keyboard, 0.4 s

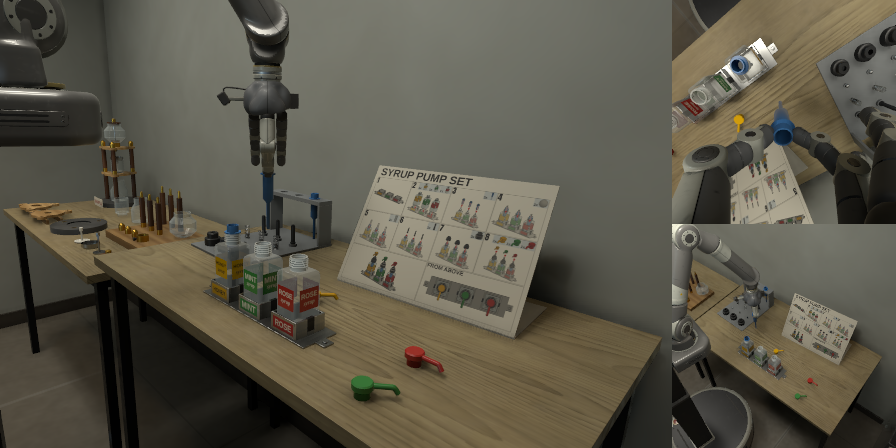R -145 108 989, 0 100 5, -14 -5 99, 18, tips 0 -23 175, 30 95 176, 0 18 178, -30 95 176. Base. Camera 381, 1 23 97, 100 -3 0

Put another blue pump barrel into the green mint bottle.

> d7 r20 s91 e3 x15
